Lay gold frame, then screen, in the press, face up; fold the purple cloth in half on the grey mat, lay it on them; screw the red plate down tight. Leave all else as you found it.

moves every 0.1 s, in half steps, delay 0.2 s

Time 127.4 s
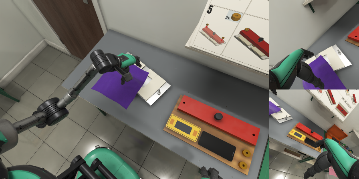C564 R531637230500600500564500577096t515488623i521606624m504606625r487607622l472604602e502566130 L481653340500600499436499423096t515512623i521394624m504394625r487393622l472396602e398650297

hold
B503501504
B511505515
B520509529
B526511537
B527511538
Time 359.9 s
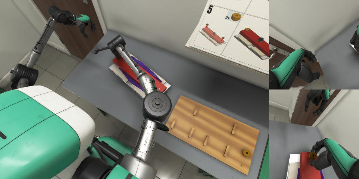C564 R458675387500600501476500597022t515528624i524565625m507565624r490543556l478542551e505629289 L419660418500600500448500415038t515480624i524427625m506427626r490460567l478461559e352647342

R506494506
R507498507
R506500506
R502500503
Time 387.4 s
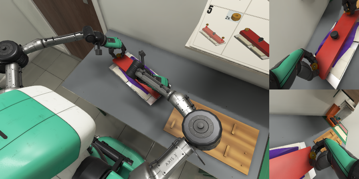C564 R513679332499600501598501481021t514528624i524565625m505563625r489543556l478541551e534611266 L459679389499600501403500477021t515472624i523437625m506436626r490458556l478459551e360617347

R503498501499598498500e452492540 L500496504499596498500
R503498501500568500500 L499496503497568499500
R502498499498530501500t505519495m501493497 L501496502497530499500
hold
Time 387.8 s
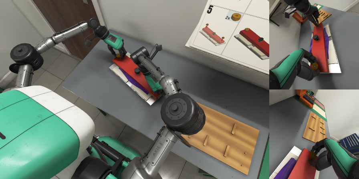C564 R513678332500600501569500428021t513528624i524564625m505563625r489543556l478541551e522605275 L458679389501600501407500537021t517472624i523437625m506436626r490458556l478459551e370626351

L501496502
R500500500500500500500 Lt497482494r500499500l500499500
hold
hold
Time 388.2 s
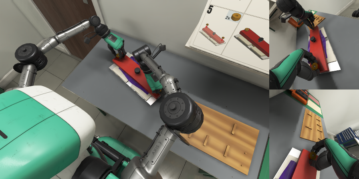C564 R513678332500600500559500419021t513528624i524564625m507563625r489543556l478541551e521606276 L458679389501600500413501549021t517472624i523437625m506436626r490458556l478459551e374627351

Rt505520494 L502496503500498500500
Rt505519495i498493498 Lt497483495i499508498m500510496
R502498499498498501500t502509498i499497499m500497499 L502496503500496500500t499492498i500504499m500505498
R503498501498496501500t499500500i501500500m500501500 L502496503500494500500t500501500i499500500m499500500
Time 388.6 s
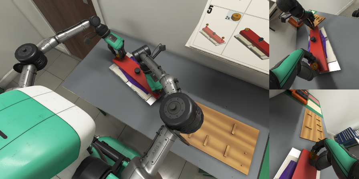C564 R512678332500600501559500419021t514528624i524564625m507563625r489543556l478541551e521606276 L458679389501600500413501549021t516472624i523437625m506436626r490457556l478458551e374627351

R503498501498492501500t500499500i501501500 L501496502498492501500i499499500m500499500
R503498501498488501500t500499500i500502500m500502500 L501496502498488501500t499501500i499498500m500498500
R502500499498464501500t501499500i500503500m500502500 L501498502498464501500t499501500i500498500m500498500
R501500497501428502500t501498500i500504500m500503500 L503498501501426502500t499503500i500497500m500497500
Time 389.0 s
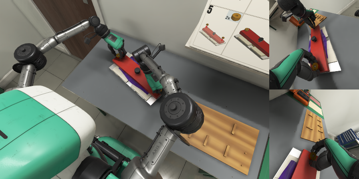C564 R513678332500600500562500422025t513525625i524565625m507565625r489543556l478541551e521606276 L458678389501600500411501545025t517474625i523435626m506434626r490457556l478458551e373627351

R498498497501410502500t501497500i500502500m500503500e523466465 L501498497500408500500t499504499i500495499m500495499r500501504l500500502e433472483
R498496497500410500500t500498499 L500496496501410497500t499502499m500497499l501502505
R501498497500416500500m500503500r500498504l500499503 L501498497499416498500t499500500i501498500r500503504l500501503
R502500499500418500500t501501500i500501500e531480452 L503500498500418500500r500501505l501502504
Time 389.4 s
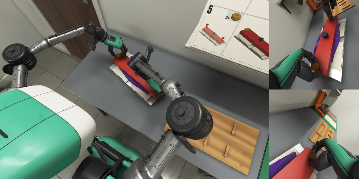C564 R513678332499600500593501463031t514522625i524569625m507568625r489543556l478541551e524602271 L459678389500600500400500495032t516477624i523431625m506430626r490458558l478458553e363624349

R501500502500420500500r500498507l501498506 L504500500500418500500r500501505l501501504
R500498500500416500500 L502498499500414500500r500499503l501501503e511490503
R499498498500406500500r500500504l500500503e543494429 L500498500500404500500r500500502l500500502
R500498500501400502500l500500502 L501500502500398500500
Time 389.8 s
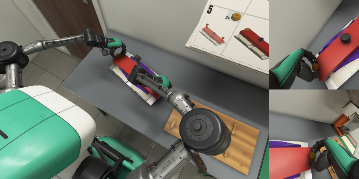C564 R513678332500600500597500523032t514523624i524570625m507570625r490541562l478539556e531597262 L459678389500600500421500439033t515477624i524429625m506429625r490460564l479461558e359618347

R500498500501396502500r500500502e554526410 L502498503501394502500
R502500499501398502500 L501502502499394503500
R502500499501400502500l501500501 L501500502499396503500
R501500502501406502500 L498502501499404503500e593494506
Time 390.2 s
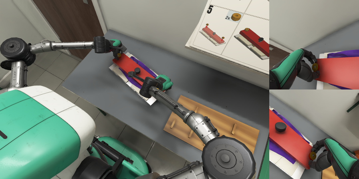C564 R513678332501600499556500583032t515523624i524570625m507571625r490541565l478539559e541599246 L459678390501600500484500401033t515477624i524429625m506429625r490460566l478461559e368616350

R502498503501416502500 L497500499499414503500e584490499
R504498502501424502500e515530474 L497500499498420504500
R502496503502426503500 L499498498498422504500
R501500502499424503500e518578498 L499502498498424504500
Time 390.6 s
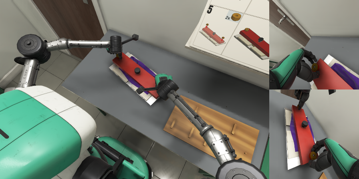C564 R513678332502600499492501600032t515523624i524570625m507571625r490541566l479539559e546604234 L459678390501600501549500413033t515477624i524429625m506429625r490460566l478461559e386615351

R501500502499422503500e515592509 L497502499499422503500e570508487
R503502501499414503500 L497504499498412501500e578492477
R501500502501408502500e493548549 L500498500500408500500e580496474
R498498501501434502500 L500496500500436500500
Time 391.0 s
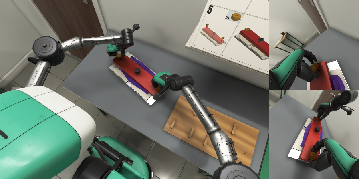C564 R514678332501600499440501580032t515523624i524570625m507571625r490541566l479539559e549618233 L458679390500600500589500454033t515477624i524429625m506429625r490460566l478461559e401617349

hold
hold
hold
R499498498500500500500
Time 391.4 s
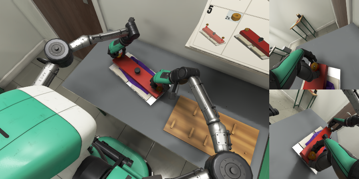C564 R514678333500600500414500552032t515523624i524570625m507571625r490541566l479539559e548625241 L459678390500600499600500490033t515477624i524429625m506429625r490460566l478461559e412617346

hold
R500500500500502500500t500505500i500497500m500495500 Lt500495500i500505500m500505500
R500500500500504500500 L500498500500504500500
R500500500500506500500t500505500i500496500m500495500 L499498498500506500500t500495500i500505500m500505500
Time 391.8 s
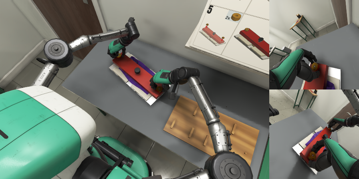C564 R513678333500600500414500552032t515523624i524570625m507570625r490541566l479539559e548625241 L458678390500600500599500490032t515477624i524430625m506429625r490460566l478461559e412617346

R499498498500508500500t501500500i500496500m500495500 L499498498500506500500t500500499i500505500m501500500
R499498498500510500500t500499500i499501500m500495500 L500498500500510500500i500505500
R500500500500516500500t501503499i499500500m500499499 L500498500500518500500i499503500
R502500499500534500500t501511497i499497499m499497498r500500499l500500499 L501498497500534500500t501493499i499502499m499504499
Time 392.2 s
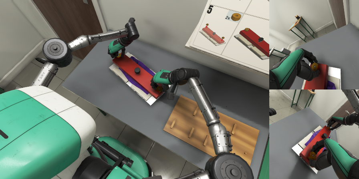C564 R513678333500600500417500556024t515526625i524566625m507564626r490541566l479539559e549625240 L458678390500600500599500486025t515474624i524436626m506433626r490460566l478461559e411617346

R501500497499562498500t501513497i500495499m499497498r500500497l500500497 L501500497500562500500t501488498i499504498m499507498r500500497l501500497e457472510
R498498497499582498500t501510498l501500497 L501498497500584500500t500491498m500505498
R496496498502586499500t502510498i499495499m500496499r500500497e502462468 L501498497502588499500t499491498i499506498m500505498r500500497
R496498498503584501500t503512497i499494498m500494498r500500497l501501498 L501498497502584499500t498489497m500506498r500500497l500500498
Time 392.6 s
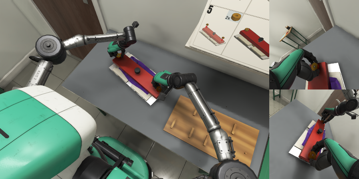C564 R514678332501600499440501580021t514529624i524566625m506563625r490541564l479539557e550623235 L459678390499600500588501453021t517471624i524437625m506434625r490460564l479461558e406614347

R496498498500586500500t504514496i499493498l500500498 L501498497500584500500t499487497i499507498m500507498l500500498e428478505
R496498498500590500500t505516495i499492498m500493497r500500497l500500498e496492519 L501498497499588498500t499485496i499508498m500508497r500500497l500499498
R494498499499594498500t505517495m500492497l500500498 L499496498499594498500t499484495i498509497m500509496r500499497l501499498
R496498500499598498500r500501497l500501498 L499496498501598497500l500499498e409498498
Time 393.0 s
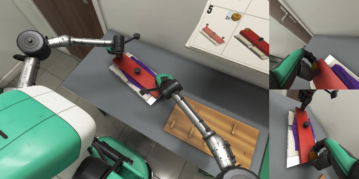C564 R514678332500600499500501600020t513529624i524566625m506563625r490540561l479540555e550616231 L459678390499600500543501410020t516471624i524437625m506434625r490460561l479460555e391608349

R496498500499602498500i498491498l500501498 L499496498502600499500r500499498l500499498
R496498500501604497500m500493497r500501498e471486586 L499496498501602497500m499509497r500499498l500499498
R497498502501600497500 L497496499501598497500
R497498502499592498500t505517495r500501499l500501499e460494584 L497496499501592497500
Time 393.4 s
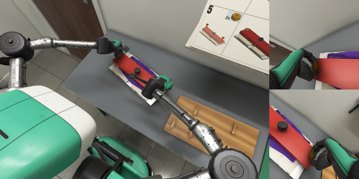C564 R514678332499600500567501575020t513530624i524566625m506563625r490541557l478540552e547615241 L459679389499600500472500404020t515471624i523438625m506434625r490459558l479459552e373608349

R499498503497586499500 L498496501501586497500r499499499l500500499
R499498503497584499500 L499496503499582498500
R499498503497582499500e457488560 L499496503499578498500
R499498503497582499500e446460557 L500496504501580497500e504552510
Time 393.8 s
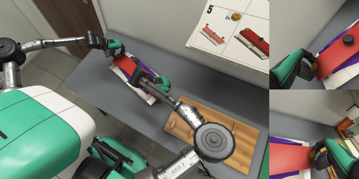C564 R513678332499600500598501518020t513529624i523565625m506563625r490542556l478541551e540614258 L459679389499600501418500443020t515471624i523438625m505434625r490458556l478458551e361612347

R499498503499584498500e439450554 L499496506499584498500e517572513
R501500502499590498500e435452550 L497496507499588498500t499483495i500507498r500499500
R502498503497596499500e440474547 L499496506499594498500
R502498503498590501500 L500496504499588498500
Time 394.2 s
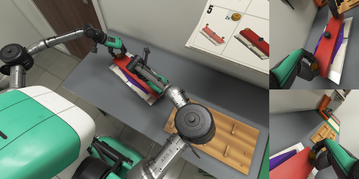C564 R513678332500600501591501458020t513529624i523565625m506563625r490542556l478542551e530609269 L458679389500600501400500500020t516471624i523438625m506435625r490458556l478458551e361623348

R502498503498554501500t507518495r500501499 L502496503497552499500t497484495
R504498502 L501496502498518501500
R503498501500502500500 L501496502
hold
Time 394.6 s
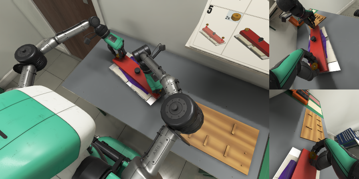C564 R512678332500600500559500420020t513529624i523565625m506563625r490543556l478542551e521607276 L458679389501600500412500548020t517471624i525437625m506435625r490457556l478458551e373628351

hold
R500500500 L500500500500500500500
hold
hold
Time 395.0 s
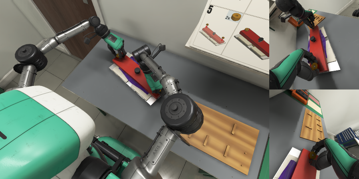C564 R512678332500600500559500419020t514529624i523565625m506563625r490543556l478542551e521607276 L458679389501600501412500548020t516471624i525437625m506434625r490457556l478458551e373628351

R503500501
Rt504513496i499493498m500495498 Lt497488496i499506498m500507497
R504498502500498500500t501505499i500498499m500498499 L504498502498496501500t499496499i499502499m500503499
R507498503500494500500t500499500i500501500m500501500 L504496502498492501500t500501500i500499500m500499500
R506498501498490501500t500499500i500501500m500501500 L502496503497488499500t500501500i500498500
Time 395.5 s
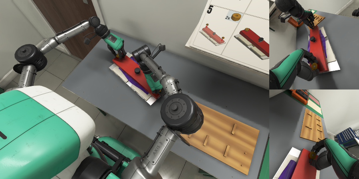C564 R512678332500600500559500419020t515529624i523566625m506562625r490543556l478542551e522607276 L458679389501600501413500549020t515471624i524438625m506434625r490457556l478458551e373628351

R503498501498482501500t501499500i500502500m500502500 L502496503497480499500t500501500i500498500m500498500
R501498502498450501500t501499500i500503500m500502500 L501498502500450500500t500502500i500498500m500498500
R502498499500418500500t501497500i500504500m500504500e520470471 L502498499501418502500t500503500i500497500m500496500e434478485
R498498497500406500500i500502500 L501498497500406500500t500503500i500497500m500497500
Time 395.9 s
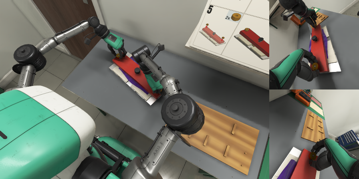C564 R513678332500600500565500424025t514526624i523567625m506565625r490543556l478542551e522607276 L458678389501600500409501541025t516473624i525435625m506432626r490457556l478458551e371628351

R498498497500410500500t501497499 L502498496499410498500t500501500m500499500
R502500499500414500500t500499500e530474453 L503500498499414498500i500498500r500501502l500501503
R502500499500416500500m500501500r500498504l501499504 L503500501499416498500i499498500r500502506
R502500499499414503500m500502500r500499504l500499503 L500498500500414500500t500501500r500501505l501502506
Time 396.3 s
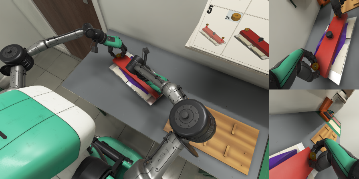C564 R513678332500600500597500477031t515523624i523571625m506569625r490543556l478542551e527601268 L458678389500600500402500479031t515476624i525431625m506429626r490457556l478458551e360623348

R500500500499408503500r500498507l501498506e546494429 L500498500500406500500l500501504
R500498500501402502500l500500503 L503498501501398502500r500500502l500500503e543496513
R499498498503398501500r500500503l500500503 L503500501501396502500r500500502l500500502
R500500500501396502500r500500502l500500502 L501502502499394503500r500500502e579496517
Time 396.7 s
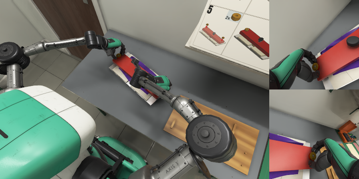C564 R513678332500600499591501541033t515523624i523571625m506570625r490541561l478540555e535598256 L459678389500600500434500425032t515477624i524429625m506429626r490459562l478461556e360619348

R502500499501398502500r500500502e541536418 L499500503499396503500r500500502l501500501
R503498501501402502500 L498500501499400503500l501500501e594490507
R503500501501412502500r500500501l501500501 L497502499499410503500e588490502
R502498503501422502500e514526473 L497502499499418503500r500501501
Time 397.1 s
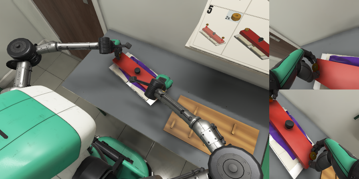C564 R513678332500600499546501589033t515523624i523571625m506571625r490541564l478540558e544602239 L459678390501600500495500400032t515477624i524429625m506429626r490459564l478461558e375618351

R502500503501426502500 L498502501499422503500l500500501
R502500503502426503500e516562492 L500502500497424502500r500501501e573510492
R502498503502426503500l500499500e514578503 L499500498497424502500e574492487
R502500499499420503500e507572522 L498502497499418503500e579482479
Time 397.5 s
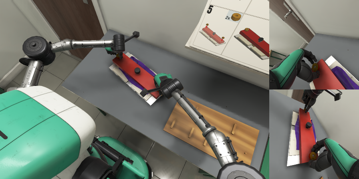C564 R513678332502600499477501597033t515523624i523571625m506571625r490540566l479540559e548608233 L458678390500600501562500421033t515477624i524429625m506429626r490460565l479461559e391618351

R502502499498410501500 L498500497499408503500e585488473
R498498501499420503500 L500498500498422501500
R497498502499456503500 L500498500500458500500
L497500499
